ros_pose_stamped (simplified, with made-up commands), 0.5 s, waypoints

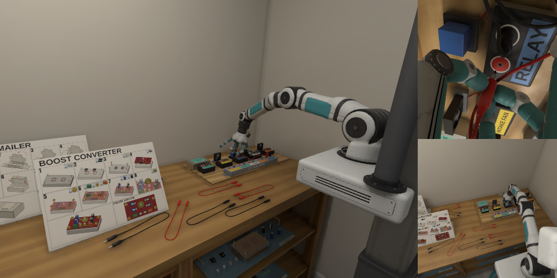R 810 -147 68, 18 11 -98, -70 71 -5, 10, tips 0 -12 132, 104 -33 137, 7 11 133, -7 10 132, -103 -34 138. Base. Camera -198 864 570, 76 -59 -28, -60 -80 4
pose: {position: {x: 0.8105, y: -0.1472, z: 0.0678}, orientation: {x: -0.381, y: 0.919, z: 0.018, w: 0.105}}
gripper: {position: 0.0095}
thumb: {thumb_x: 0.0000, thumb_y: -0.0125, thumb_z: 0.1320}
index: {index_x: 0.1037, index_y: -0.0332, index_z: 0.1373}
middle: {middle_x: 0.0074, middle_y: 0.0113, middle_z: 0.1328}
ring: {ring_x: -0.0074, ring_y: 0.0098, ring_z: 0.1318}
little: {little_x: -0.1025, little_y: -0.0335, little_z: 0.1377}
base: {forward: 0.0000, left: 0.0000, turn_left: 0.000}

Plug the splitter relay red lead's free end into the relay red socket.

pose: {position: {x: 0.8075, y: -0.1485, z: 0.0540}, orientation: {x: -0.382, y: 0.917, z: 0.003, w: 0.113}}
gripper: {position: 0.0068}
thumb: {thumb_x: 0.0000, thumb_y: -0.0115, thumb_z: 0.1312}
index: {index_x: 0.1068, index_y: -0.0342, index_z: 0.1346}
middle: {middle_x: 0.0066, middle_y: 0.0096, middle_z: 0.1316}
ring: {ring_x: -0.0068, ring_y: 0.0089, ring_z: 0.1310}
little: {little_x: -0.1022, little_y: -0.0335, little_z: 0.1379}
base: {forward: 0.0000, left: 0.0001, turn_left: 0.000}
